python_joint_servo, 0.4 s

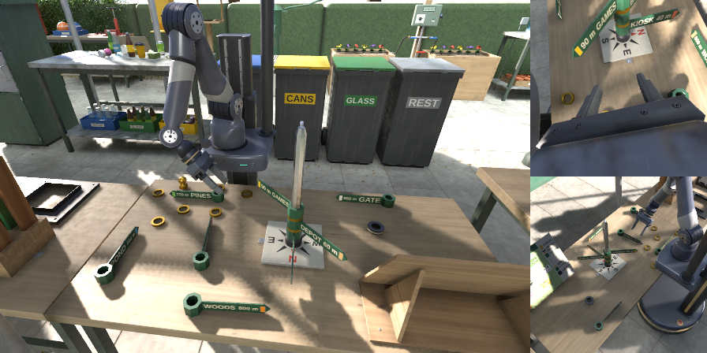R joints 17 37 114 55 55 25, 394 56 189, 7 68 -73, 99 3 12, 65. Torso joints 439. Base. Camera 1164 308 729, -84 -11 -54, -13 99 0
arm.servo_j([0.293, 0.652, 1.988, 0.964, 0.956, 0.445])
arm.gripper.move(0.065)
torso.move(0.439)
base.move(0.000, 0.000, 0.000)

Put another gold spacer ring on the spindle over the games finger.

arm.servo_j([0.576, 0.782, 1.833, 0.656, 1.110, 0.339])
